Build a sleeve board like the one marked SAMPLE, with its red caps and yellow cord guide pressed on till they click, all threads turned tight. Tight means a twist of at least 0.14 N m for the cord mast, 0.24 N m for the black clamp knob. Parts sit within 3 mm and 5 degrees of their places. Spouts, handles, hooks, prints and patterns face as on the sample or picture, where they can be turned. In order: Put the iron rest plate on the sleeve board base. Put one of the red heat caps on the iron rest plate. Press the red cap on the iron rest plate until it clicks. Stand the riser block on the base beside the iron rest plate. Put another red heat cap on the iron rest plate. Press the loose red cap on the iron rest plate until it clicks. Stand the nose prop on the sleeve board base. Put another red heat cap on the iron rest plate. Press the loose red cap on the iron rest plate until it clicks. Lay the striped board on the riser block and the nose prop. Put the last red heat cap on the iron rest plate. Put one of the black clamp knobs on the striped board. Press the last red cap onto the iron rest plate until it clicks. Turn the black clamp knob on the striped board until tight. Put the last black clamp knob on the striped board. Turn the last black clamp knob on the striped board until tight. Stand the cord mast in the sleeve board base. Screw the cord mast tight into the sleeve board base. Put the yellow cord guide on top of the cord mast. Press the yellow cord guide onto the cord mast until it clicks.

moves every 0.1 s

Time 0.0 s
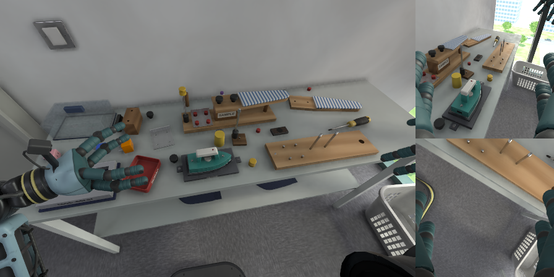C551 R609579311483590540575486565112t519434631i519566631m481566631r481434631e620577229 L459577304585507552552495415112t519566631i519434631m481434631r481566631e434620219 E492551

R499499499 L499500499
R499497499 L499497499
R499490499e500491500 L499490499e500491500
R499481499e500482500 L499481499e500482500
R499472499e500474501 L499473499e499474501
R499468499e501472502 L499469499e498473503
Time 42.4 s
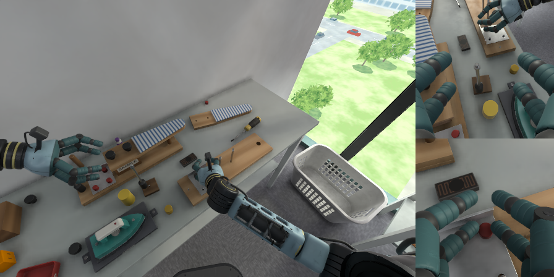C551 R496650341475557579595500530012t519486631i519514631m481514631r481486631e574618255 L425604316580553527532500405065t519540631i519460631m481460631r481541631e373556227 E492551

Rt500506500i500495500m500495500r500505500
Rt500506500i500495500m500500499r500505500
R501502500t500505500i500495500m500501500r500500499
R501505500i500495500
R501507500t500502498i500497498m500495498r500505498
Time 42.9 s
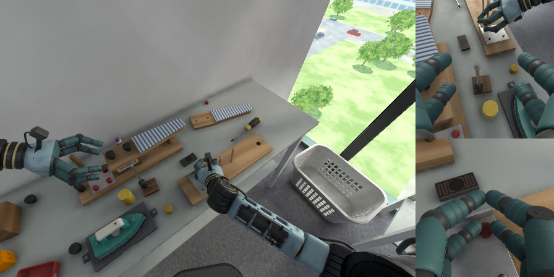C551 R496650341475557579595500530000t519494632i519508632m481513631r481489631e574618255 L425604316580553527532500405065t519540631i519460631m481460631r481541631e373556227 E492551

R501509499t500505497i500492496m500490497r500511497
R501511499t500503498i500496497m500493498r500507498e500500502
R501512499r500507498
R501513500
hold
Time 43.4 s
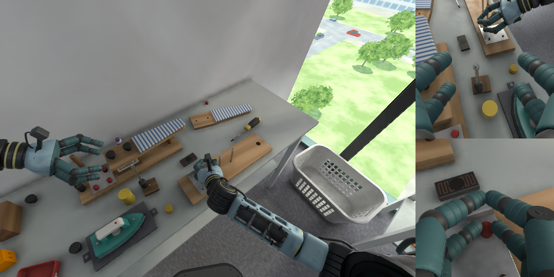C551 R496651342475556579595500530000t519495631i519508630m481515632r481489631e574618257 L425604317580553527532500405065t519540631i519460631m481460631r481541631e373557228 E492551

hold
hold
R502510500 E508500
E530499
E563497
E597496
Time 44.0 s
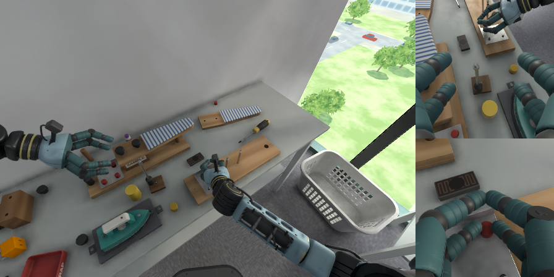C551 R502651342480556580597500525000t519495631i519508630m481515632r481489631e575618252 L430604321582553522526500404065t519540631i519460631m481460631r481541631e373557236 E495551

Rt500502499 E623495
E635495
Ri500497499 E632495
E612496
E579497
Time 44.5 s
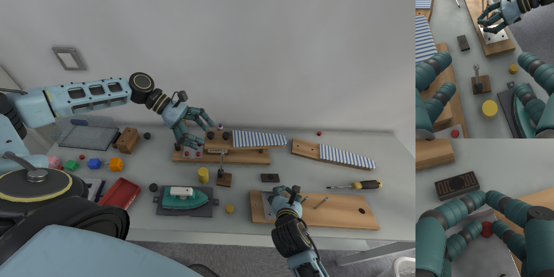C550 R572652315535556575591500458000t519495631i519508631m481515632r481489631e571618200 L502604345577553465459500409065t519540631i519460631m481460631r481541631e405557315 E534549

hold
hold
hold
hold
hold
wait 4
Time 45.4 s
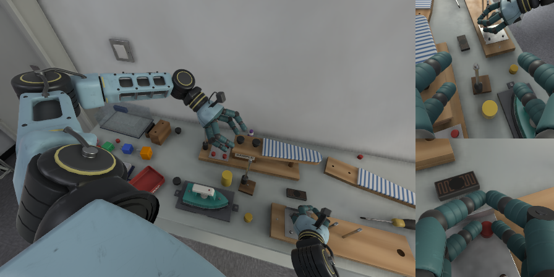C549 R584652303546556569583500444000t519495631i519508631m481515632r481489631e566619189 L520604343571553454446500416065t519540631i519460631m481460631r481541631e418557328 E543549

Re499500500 Le499505499
hold
L501501500500500500500e499509497
L502500500e500512498
Le498516496
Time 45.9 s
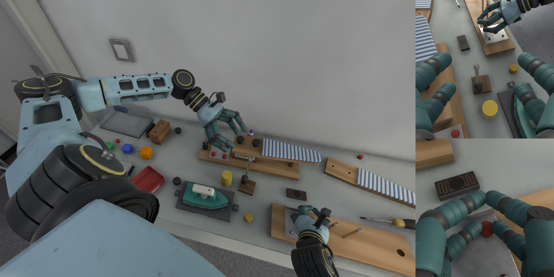C549 R584652303546556569583500444000t519495631i519508631m481515632r481489631e566619189 L520604343571553454446500416065t519540631i519460631m481460631r481541631e418560328 E543549

Le499521495
Le500528493
Le502538490
Le505546487
Le511552485
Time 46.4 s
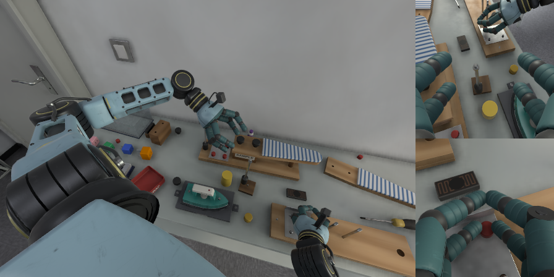C549 R584652303546556569583500444000t519495631i519508631m481515632r481489631e566619189 L520604343571553454446500416065t519540631i519460631m481460631r481541631e419573325 E543549

Le517556482
Le525557481
Le532555479
Le531544483
hold
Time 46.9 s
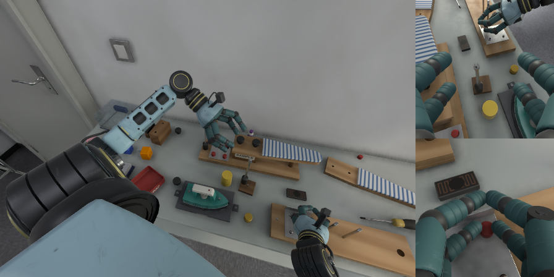C549 R584652303546556569583500444000t519495631i519508631m481515632r481489631e566619189 L520604343572553454446500416065t519540631i519460631m481460631r481541631e429597317 E543549

hold
hold
hold
R501506499 L498500502500497500500t500497500i500504500m500504500r500497500
R501501499 L492501505500493500500t500494500i500509500m500509500r500491499
R501492499 L483502511500487500500t500497500i500504500m500504500r500497500
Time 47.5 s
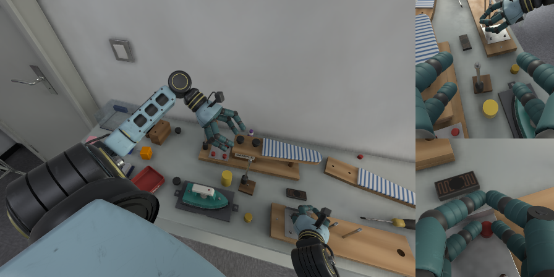C549 R583651303546556569583500444000t519495631i519508631m481515631r481489631e566619189 L518604344573553457449500414059t519538631i519462631m481462631r481538631e429599314 E543549

R501482499 L474503516500482501500t500501500i500499500m500499500r500501500
R500472499 L466504520500478501500r500503500
R499469498e506497502 L461505522500475501500
R499474498 L459507523501474501500
R500482499 L458509525501473501500
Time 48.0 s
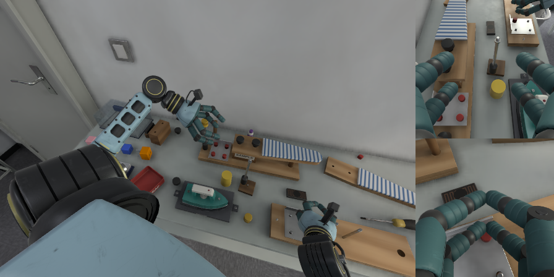C549 R583642303546557568583500444000t519495631i519508631m481508630r481494630e567618189 L504606353582554482479500402061t519539631i519462631m481462631r481538631e420601302 E543549

L458510526501473501500
L457511526500474501500
R500499499 L457512526500474501500
L457514526500474501500
L457515527500473501500
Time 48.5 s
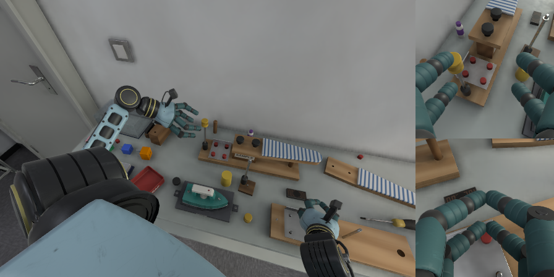C549 R583639303546557568583500444000t519495631i519508631m481508630r481494630e567618190 L485611366583554515518500402061t519539631i519462631m481462631r481538631e417604288 E543549

L458516527500473501500
L458517527500473501500
L458519527500473502500
L458522527500473502500
L458524527500472501500
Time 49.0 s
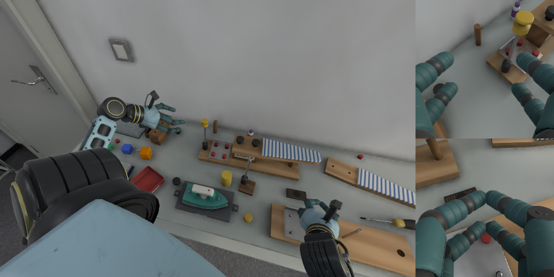C549 R583639303546557568583500444000t519495631i519508631m481508630r481494630e567618190 L466619379569556545555500416061t519539631i519462631m481462631r481539631e418606280 E543549

L459526526500472501500
L460529526500472501500
L461534525500473501500
L463539524500474501500
L470540520499477501500
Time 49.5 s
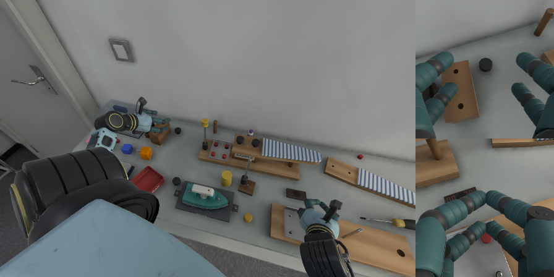C549 R583639303546557568583500444000t519495631i519508631m481508630r481494630e567618190 L448633391546557569583500445061t519539631i519462631m481462631r481539631e423610277 E543549

L477538516499481501500
L486529510500487500500
L493519505500492500500
L498510501
hold
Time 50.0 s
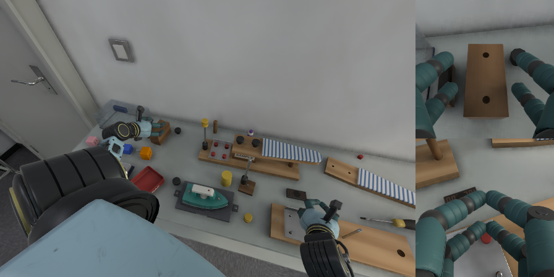C549 R583639303546557568583500444000t519495631i519508631m481508630r481494630e567618190 L441645396532557575592500461061t519539631i519462631m481462631r481539631e428613278 E543549

hold
hold
hold
L501503501t500502500i500498500m500498500r500502500
L502507502
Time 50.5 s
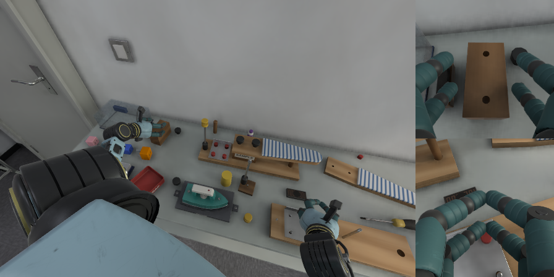C549 R583639303546557568583500444000t519495631i519508631m481508630r481494630e567618190 L441645396532558575592500462061t519539631i519461631m481461631r481539631e428613278 E543549

L504514504501500501500
L504518504
L503521503
L502520501
L501517500
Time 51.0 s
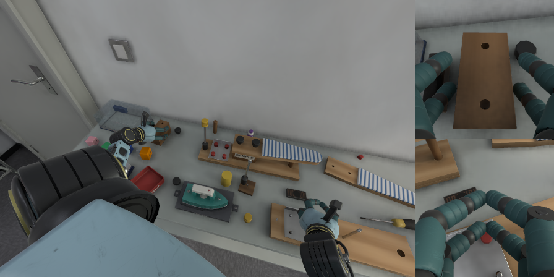C549 R583639303546557568583500444000t519495631i519508631m481508630r481494630e567618190 L442654398531557576592501462064t519540631i519460631m481460631r481540631e431614280 E543549

L500512499t500495500i500505500m500505500r500495500
L500507499
Lt500495500i500505500m500505500r500495500
Lt500495500i500505500m500505500r500495500
Lt500495500i500505500m500505500r500495500
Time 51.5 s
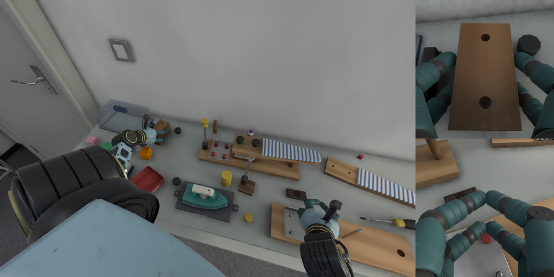C549 R583639303546557568583500444000t519495631i519508631m481508630r481494630e567618190 L442657399531557576592501462052t519534631i519466631m481466631r481535631e431614281 E543549

Lt500495500i500505500m500505500r500495500
Lt500500501i500505500m500505500r500495500
Lt500495500i500508499m500508499r500492499
Lt500482495i500527492m500527492r500473492
Lt500470489i500542482m500542482r500457481
R501499498 Lt500468487i500546477m500546477r500453477
R502496500500499500500t500496500i500502499m500503500r500496500 L500496498
R503490501500498500500t500486501i500512501m500511501r500487502 L500492498i500546477r500455478
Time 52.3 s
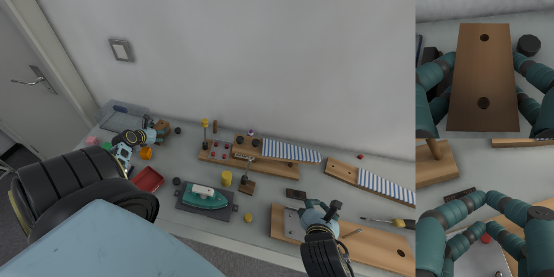C549 R583639303546557568583500444000t519494631i519508631m481509630r481494630e567618190 L442657398531557576592501462045t519530630i519469631m481469631r481530631e431614281 E543549

R508479504500494500500t500481500i500517500m500517501r500481501 L502486495500501500500t500470489
R514468504501489500500t500483500i500516501m500515501r500483501 L506479492500504500500
R520458501501483500500e542482494 L512471484500508500500
R524454495501479500500m500505500e551473486 L519464476501513500500
R525455488501476500500 L527460469501518500500
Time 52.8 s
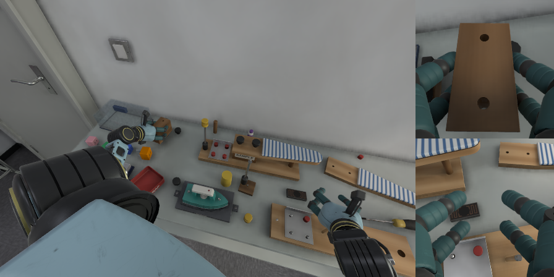C549 R589626304533556576592500460035t519474631i519525631m481525631r481475631e580613188 L446648394537558573589501455045t519530630i519469631m481469631r481530631e428613277 E543549

R525458482501475500500 L533460465501521499500
R524463477501474500500 L537463464500523499500
R524466473501475500500 L539466464500524499500
R523470470502475501500 L541469464500524500500
R523473467502475501500 L542471464500524500500
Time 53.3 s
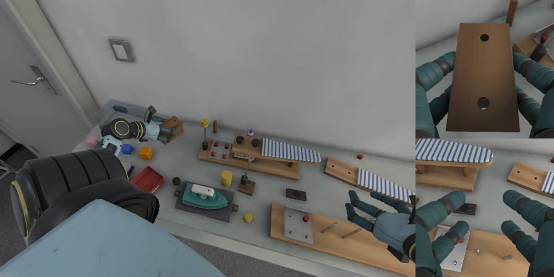C549 R598611295503556583600499497036t519474631i519526631m481526631r481474631e599592174 L462633379558557558570501429044t519530630i519469631m481469631r481530631e421609271 E543549

R523477464502475501500 L543473463500524500500
R522480462501476500500 L544475463500524499500
R521483460502476500500 L546476463500524499500
R519486457502475501500 L547478463500524499500
R517492453502475501500 L549479463500524500500
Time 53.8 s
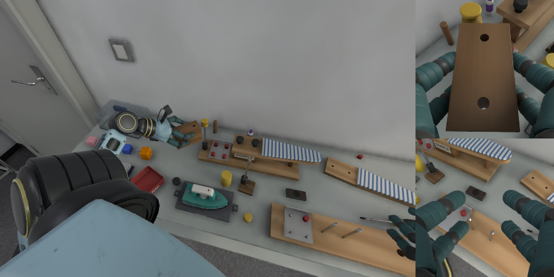C549 R607603279473555579594499533036t519474631i519526631m481526631r481474631e603574161 L482622363574558534541501409044t519530630i519469631m481469631r481530631e418607273 E543549

R514496450502476501500 L551480462500524499500
R510502453501479501500 L552481462500523499500
R506506459501483501500 L552482461500522499500
R502508470500489501500 L552484461500521500500
R500507481500493500500 L553485462500521500500
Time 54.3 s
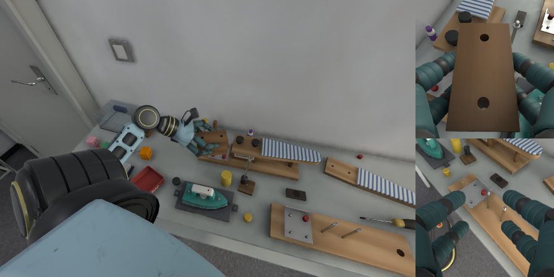C549 R610603261451553569581499558036t519474631i519526631m481526631r481474631e601568156 L505615346581558508509501400044t519530630i519469631m481469631r481530631e418606282 E543549

R499504490 L554486462500520499500
L554488463500518499500
L555489462500516499500
L555490462500515499500
L555491462500513499500
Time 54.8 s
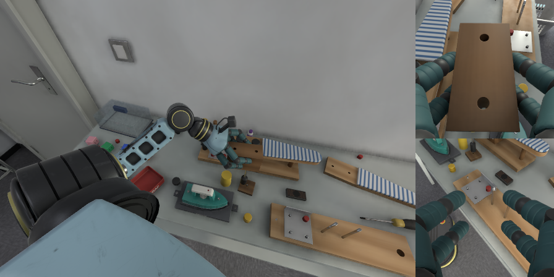C549 R610604258449553568579500561036t519474631i519526631m481526631r481474631e601567155 L529610330581558486483501401044t519529630i519469631m481469631r481530631e425607298 E543549

L555493462500510499500
L556495462
L556496462
L556498463
L557500464
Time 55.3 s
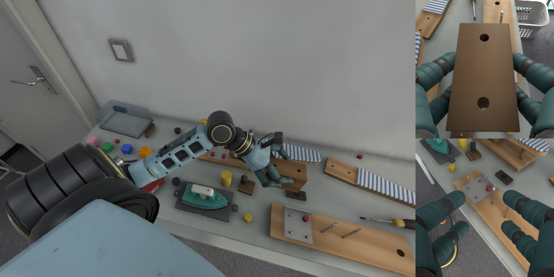C549 R610604258449553568579500561036t519474631i519526631m481526631r481474631e601567155 L553609314579558480475501403044t519529630i519469631m481469631r481530631e444611306 E543549

L557503464
L557506465
L557509466
L557513467
L555519469
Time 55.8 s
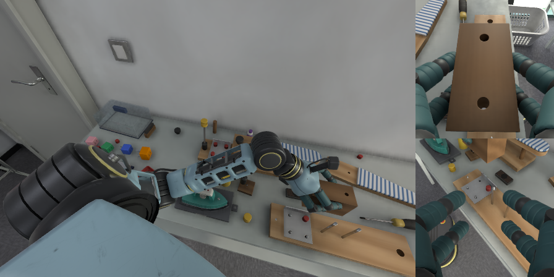C549 R610604258449553568579500561036t519474631i519526631m481526631r481474631e601567155 L576612301579557479475501403044t519529630i519469631m481469631r481530631e467615303 E543549

L552524473
L544527479
L535526486
L523521492
L513514496
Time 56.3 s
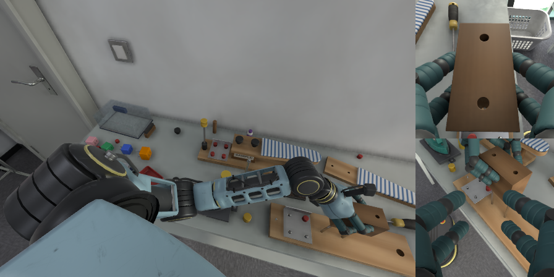C549 R610604259449553568580500561036t519474631i519526631m481526631r481474631e600567155 L597623291579557479474501403044t519529630i519469631m481469631r481530631e480614297 E543549

L505507499
L500503500500500500500
hold
hold
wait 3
R497499500 L498499501
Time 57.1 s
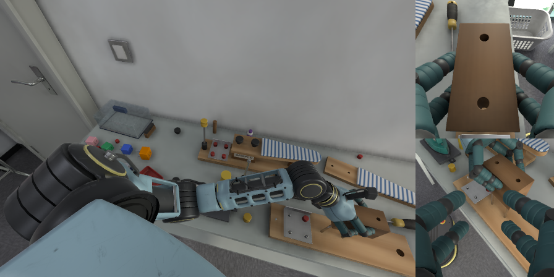C549 R610604259449553568579500561036t519474631i519526631m481526631r481474631e600567155 L599626291579557479474501403044t519529630i519469631m481469631r481530631e481614296 E543549

hold
hold
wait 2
L498500499
L498502498
L498504497
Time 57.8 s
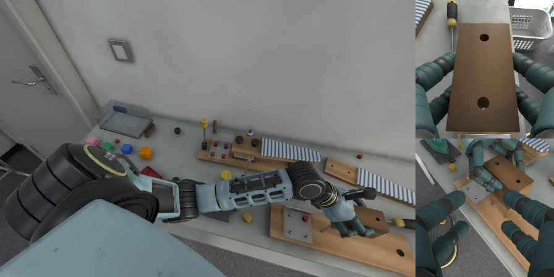C549 R610604259449553568579500561036t519474631i519526631m481526631r481474631e600567155 L599627291579557479474501403044t519529630i519469631m481469631r481530631e481614296 E543549

L498505498
L498506499
L498506499501500499500
L498505500
L498505500
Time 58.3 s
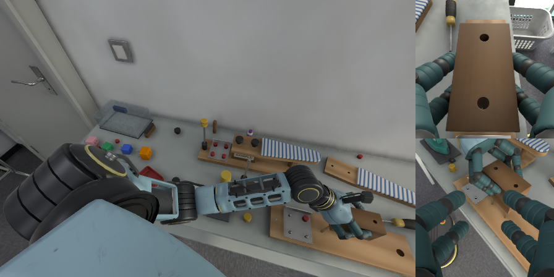C549 R610604259449553568579500561036t519474631i519526631m481526631r481474631e600567155 L599630290580557480474501403044t519529630i519469631m481469631r481530631e480615295 E543549

L498505500500500500500
L498506500
L498505500
L498505500
L498504500
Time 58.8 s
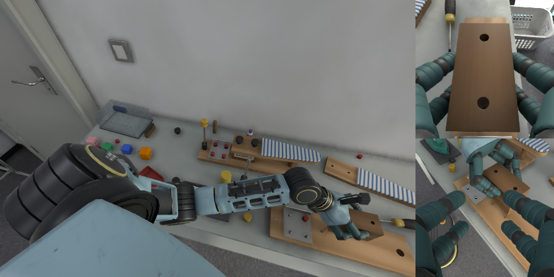C549 R610604259449553568579500561036t519474631i519526631m481526631r481474631e601567155 L599632290580557480474501403044t519529630i519469631m481469631r481530631e480615295 E543549

hold
hold
hold
hold
L498504500
L498510500
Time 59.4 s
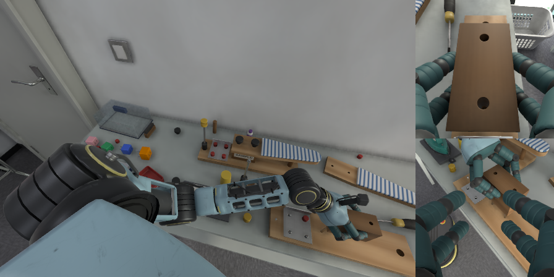C549 R610604259449553568579500561036t519474631i519526631m481526631r481474631e600567155 L599634290580557480474501403044t519529630i519469631m481469631r481530631e480615295 E543549

L498518500
L498523500
L498525500
L498524500
L498521500
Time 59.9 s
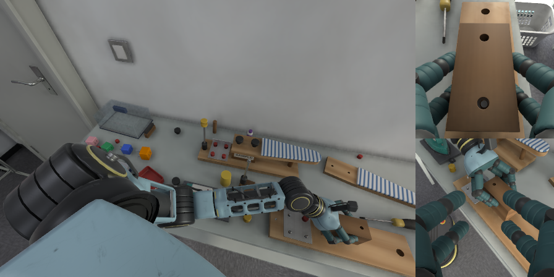C549 R610604259449553568579500561036t519474631i519526631m481526631r481474631e600567155 L599643290580557480474501403044t519529630i519469631m481469631r481530631e479616293 E543549

L498518500
L498516500
L498514500
L498511500
L498508500
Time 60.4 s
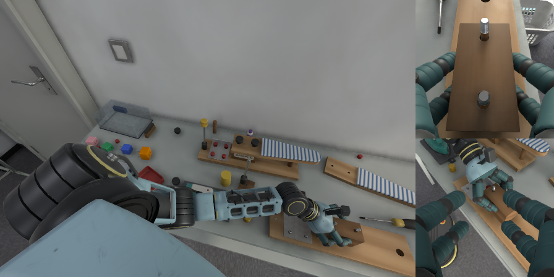C549 R610604259449553568579500561036t519474631i519526631m481526631r481474631e600567155 L599651290580557480474501403045t519529630i519469631m481469631r481530631e479616293 E543549

hold
hold
hold
Rt500504500i500496500m500496500r500504500 Lt500478493i500537485m500537485r500465486
Rt500503500i500494499m500495499r500505499 Lt500492498i500514497m500514497r500487497
Rt500504500i500497500m500496500r500504500 L499499500t500501500i500499500m500499500r500501500
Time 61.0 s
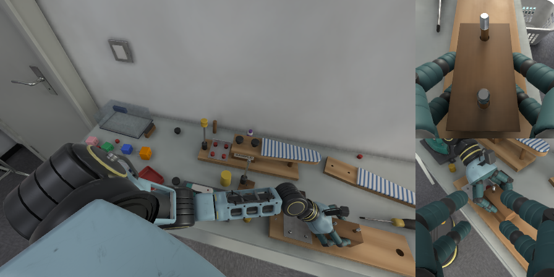C549 R610604259449553568579500561031t519476631i519523631m481524631r481476631e601567155 L599652290579557480474501403045t519530630i519469631m481469631r481530631e479616293 E543549

Ri500495499m500495499r500505499 L499498500t500503500i500497500m500497500r500503500
Rt500499500i500499500m500501500r500499500 L499495500t500504500i500495500m500495500r500504500
Rt500503499i500495499m500495499r500505499 L499490500t500507500i500493500m500493500r500507500
Rt500501500i500501500m500501500r500499500 L499483500t500506501
Rt500501500 L498477500i500497500m500497500
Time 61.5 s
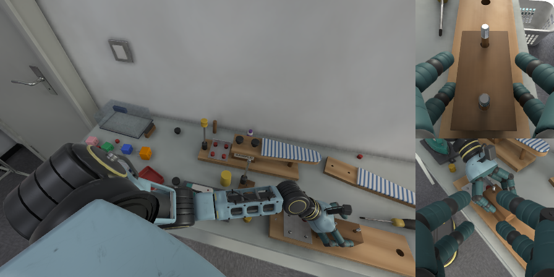C549 R610604259449553568579500561024t519479630i519519630m481520630r481480630e601567155 L599649290580557480474501403060t519537630i519462631m481462631r481537631e479616293 E543549

Rm500502501r500498501 L498472500r500502500
L498469500
L499468500
L497469501500499500500
L486474506500497500500
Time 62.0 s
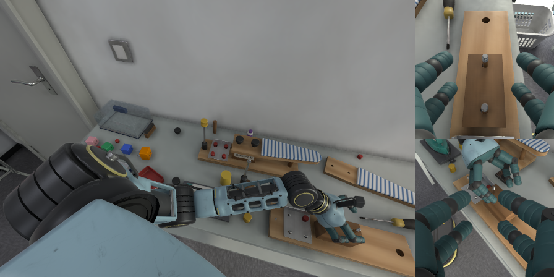C549 R610604259449553568579500561026t519479631i519521631m481522631r481478631e601567155 L599636290580557480475501403062t519539631i519461631m481461631r481539631e479615294 E543549

L471480512500494501500t500494500i500506500m500506500r500494500
L455486519500491501500t500488500i500512500m500512500r500488500
R497499500 L444489524500489502500t500488500i500512500m500512500r500488500
L438491526500489502500t500488500i500512500m500512500r500488500e446505502
L436494527500489502500t500496499i500506499m500506499r500495499e443501502
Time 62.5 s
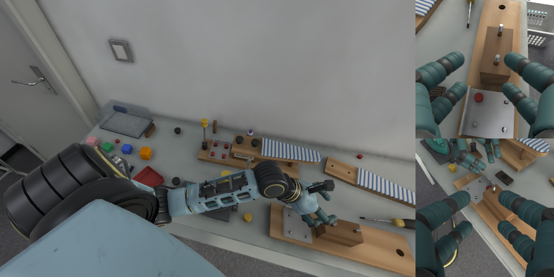C549 R610604259449553568579500561026t519479631i519521631m481522631r481478631e601567155 L578629300580559492489501401036t519525631i519473631m481474631r481526631e464618294 E543549

L436496527500489502500t500486496i500521494m500521494r500480494
L435497528500489502500t500496499i500505499m500505499r500495499
L435498528500489502500t500487496i500519494m500519494r500481494
L435499528500489502500t500504502i500494503m500494503r500506503
L435500528500489502500
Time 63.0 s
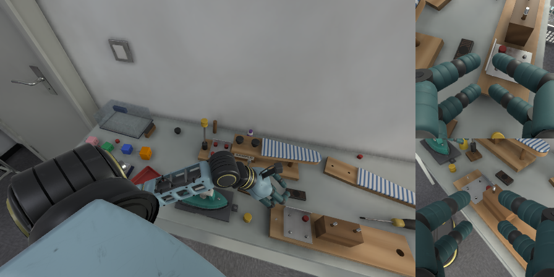C549 R610604259449553568579500561026t519479631i519521631m481522631r481478631e601567155 L550628312579561505505500400014t519517629i519486629m481486629r481514628e437615293 E543549

L435501528500489502500
L435502528500489502500
L436502528500489502500
L436502528500489502500
L436503528500489502500
